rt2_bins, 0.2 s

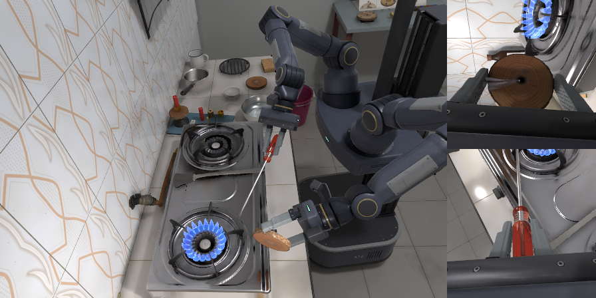R 439 268 251, 37 54 -76, 83 -56 0, 25. L 485 546 227, 94 6 -35, -35 1 -94, 92. Base. Camera 569 955 932, 1 -73 -69, -99 8 -11

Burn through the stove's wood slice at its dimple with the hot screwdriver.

0 153 120 116 125 130 124 255 128 128 128 128 128 128 65 128 128 128
